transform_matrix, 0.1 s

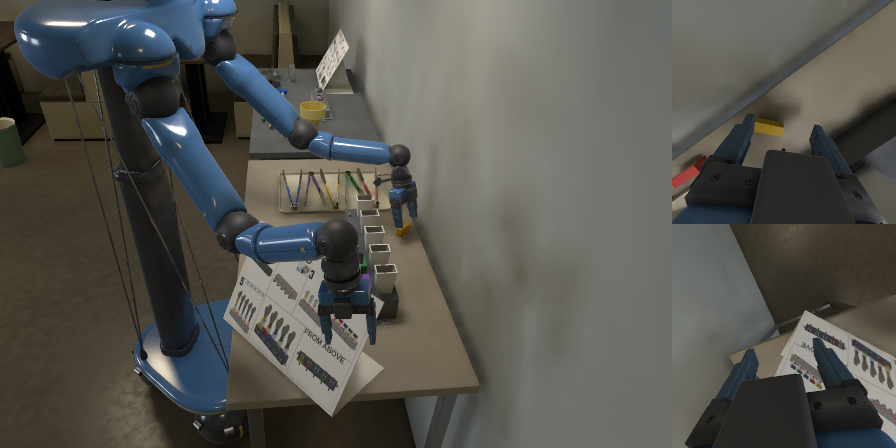R 591 -549 256, 18 -12 -98, -98 -1 -17, 79. L 712 144 83, 23 -15 -96, -52 -85 1, 79. Base. Camera 623 -1194 992, -9 81 -58, 99 14 4
right matrix: -0.010 -0.985 0.175 0.591 -0.992 -0.012 -0.123 -0.549 0.123 -0.175 -0.977 0.256; gripper: 0.079
left matrix: 0.821 -0.523 0.227 0.712 -0.501 -0.852 -0.152 0.144 0.273 0.011 -0.962 0.083; gripper: 0.079
base: 0.000 0.000 0.000

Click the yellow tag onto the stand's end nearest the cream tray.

right matrix: -0.010 -0.984 0.175 0.591 -0.992 -0.012 -0.123 -0.550 0.123 -0.175 -0.977 0.256
left matrix: 0.796 -0.553 0.246 0.708 -0.529 -0.833 -0.160 0.168 0.293 -0.003 -0.956 0.075
